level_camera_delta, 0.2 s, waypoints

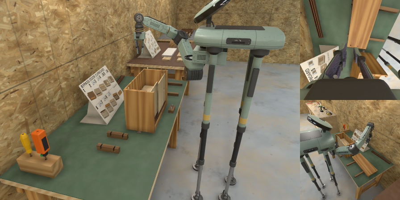R -86 382 1638, 1 100 0, 99 -1 -13, 20. Base. Camera 731, -1 45 89, 100 2 0

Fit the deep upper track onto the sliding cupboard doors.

R500500500500500500500 B527463508
